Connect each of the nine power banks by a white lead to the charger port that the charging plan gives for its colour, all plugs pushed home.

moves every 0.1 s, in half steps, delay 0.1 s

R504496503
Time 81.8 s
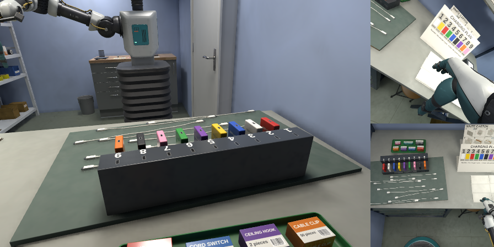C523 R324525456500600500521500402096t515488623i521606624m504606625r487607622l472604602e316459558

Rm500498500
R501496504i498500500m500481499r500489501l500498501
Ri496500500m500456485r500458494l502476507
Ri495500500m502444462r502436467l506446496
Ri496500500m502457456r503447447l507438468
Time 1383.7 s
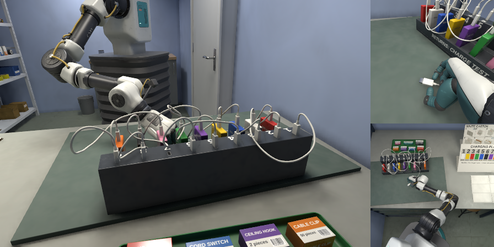C523 R487585415532589534574498433012t518527607i517564609m506545563r490543557l478542551e385525455

hold
hold
R502496502
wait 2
Rt499505499i501494499m500498512r500497510l501497508
hold
Rt500505499i501494499
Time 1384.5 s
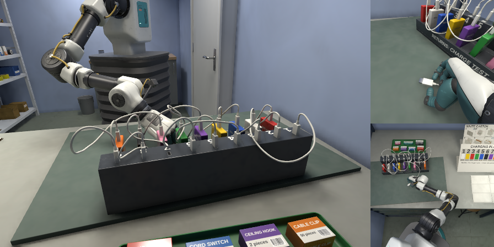C523 R487585415532589534574498433007t517530606i518560608m506543571r490540564l479539557e385525455

Rt500503500i500495500m500501503
Rt500500499i500498499r500501500
Rt501502498i501496497m500500498r500501498l500501498
Rt501506497i502494496m500500497r500500497l501500497
Rm500500497r500500497l501500497
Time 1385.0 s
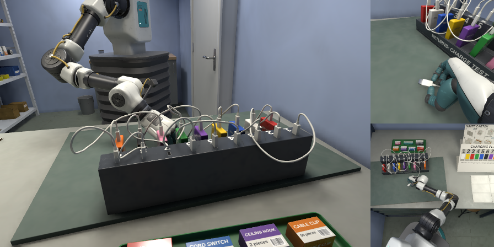C523 R487585415532589534574498433004t518531606i519558608m506543573r490540565l479539558e385525455

Rt500507497i501492496m500500497r500500497l501500497
Ri501491496m500500497r500500497
Rm500500497r500500497l500500498
Rm500500497r500500497l500500498
hold
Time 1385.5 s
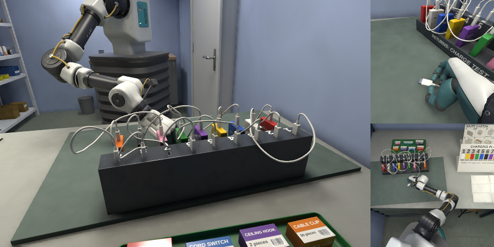C523 R487584415532589534574498433003t518533606i519559609m506543568r490540560l479539554e385525455

Rm500500497r500501497l500501498
hold
Rm500500497
R502496502m500501498r500501498l500501499
R502492502
R502486502
R500482502m500501499r499502499l500501499
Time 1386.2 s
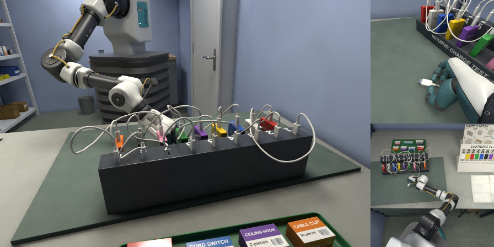C523 R487583415532589534574498433004t518533607i519559609m506544564r490542556l478541551e384524454

R500482502
hold
hold
hold
Rt500508495i501488493
Rt501516491i503482488m500499501r500500501l501500501
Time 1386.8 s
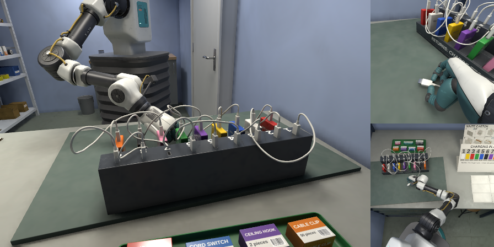C523 R487582415532589533574498433004t518533607i519559609m506545563r489543556l478542551e383522453

Rt502522486i505477483
Rt503522486
Rt503524485i506476482m500501499r500500499
Rl500500499
Rt503524484
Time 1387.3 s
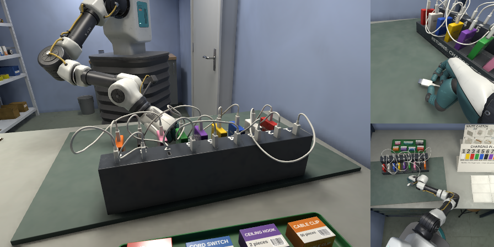C523 R487582415532589534574498433004t517533607i518558609m506545563r490543556l478542552e383522453

R502502502
R502510502
R502516502
R500512500
R500506500t502513493i503486492
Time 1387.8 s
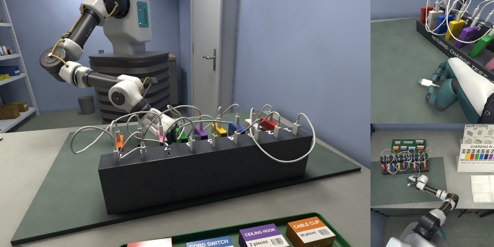C523 R487584415532588534574498433004t517533607i518558609m506545563r490543556l478542551e385524455

Rt499500500i500499500
Rt500498500i500502500
Rt499495501i499504500
Rt499495500i499505500
hold
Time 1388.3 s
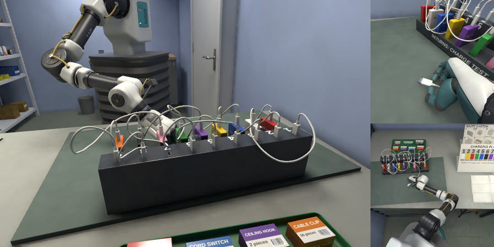C523 R487585415532589533574498433008t518530607i518561609m506545563r490543556l478542551e385525455

Rt499496500i500503500
hold
Rt500497501
hold
Rt499497501
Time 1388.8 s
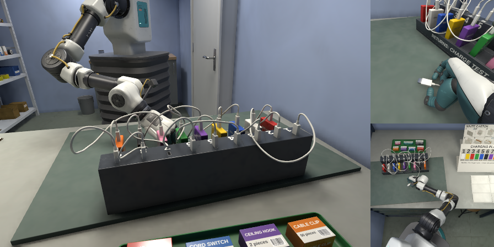C523 R487585415532589533574498433013t518527607i518564609m506545563r490543556l478542551e385525455

hold
Rt499501499i500499498m500498512r500497510l501497509
Rt500505498i501495497m500498510r500498509l501498508
Rt500510497i501491495m500499505r500499505l501499504
R502496502t501512496i502489495m500500497r500501497l501501498
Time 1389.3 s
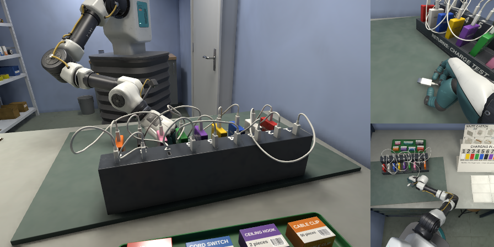C523 R486585415532589534574498433006t518531605i518560606m506543572r490541564l479539558e385525455

Rt500499502i499504502m500500502r500500502l500500502
Ri499506503m500500502r500500502l500500502
Rt500496502i499507503r500500502l500500502
Rt500498501i500503501m500500502r500500502l500500501
Rt500499500m500500502
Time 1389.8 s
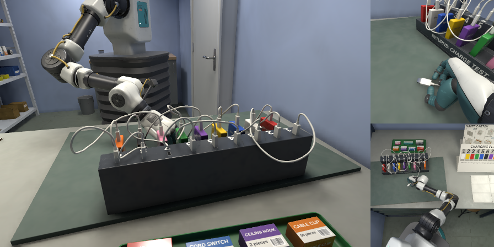C523 R487585415532589534574498433009t518530607i518565609m506543573r490541565l479540559e385525455

Ri500499499
hold
R502496502
R503496505
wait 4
R502498500
hold
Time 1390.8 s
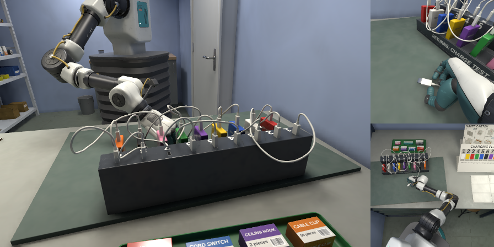C523 R487584415532589534574498433009t518529607i518565608m506543574r490541566l478539559e385525455

hold
hold
hold
R502498502
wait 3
Rt500505500i501495500
hold
hold
Ri500495500
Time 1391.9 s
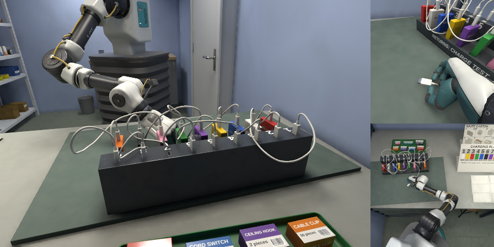C523 R487585415532589534574498433003t518533607i519560608m506543574r490541566l478539559e385525455

Rt500499500i499500500
Rt500500498i500497498r500500499
Rt500505497i501493497m500500497r500500497l500500497
Rt500504498i501495498l501500497
Rt500503499m500500497r500500497
